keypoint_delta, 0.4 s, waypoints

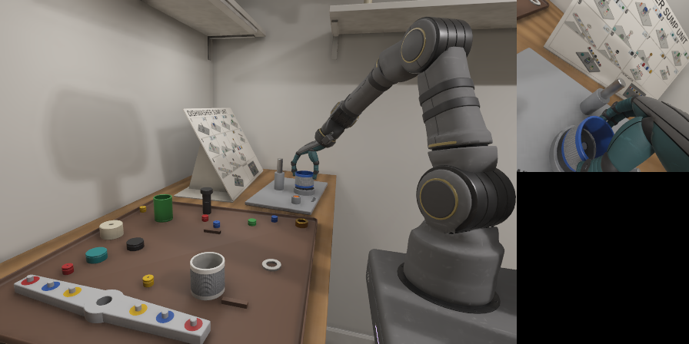R 152 210 873, 1 100 1, -78 0 62, 53, tips 13 6 104, 20 72 106, 5 71 105. Base. Camera 283, 1 23 97, 100 -3 0

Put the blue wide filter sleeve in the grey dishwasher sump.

R502501498484500510507498492t501511500i499495500m500494499 B500500500
